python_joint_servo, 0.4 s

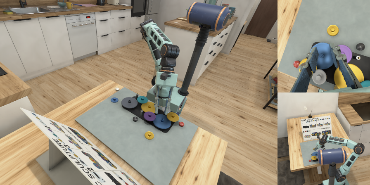R joints -91 -34 -51 121 143 -57 26, 417 136 881, 41 23 -88, 46 -89 -1, 34. Torso joints 55. Base. Camera 931 282 1372, -69 -38 -61, -54 84 9
arm.servo_j([-1.594, -0.597, -0.886, 2.111, 2.488, -0.996, 0.455])
arm.gripper.move(0.034)
torso.move(0.055)
base.move(0.000, 0.000, 0.000)

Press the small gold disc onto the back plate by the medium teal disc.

arm.servo_j([-1.906, -0.464, -1.323, 1.945, 2.478, -0.892, 0.448])
torso.move(0.056)
